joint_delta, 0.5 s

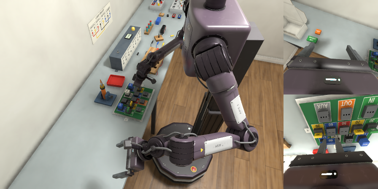R joints -4 28 -39 105 -13 -74 73, 387 -129 83, 28 -8 -96, 27 96 0, 28. L joints -34 25 53 126 -65 -26 -121, 397 456 322, 75 2 -66, 4 -100 1, 110. Torso joints 918. Base. Camera 269 721 1051, 6 -63 -77, -100 -6 -3

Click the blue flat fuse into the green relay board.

R518500468462522529503489 L500500500500500501500500 B500500500
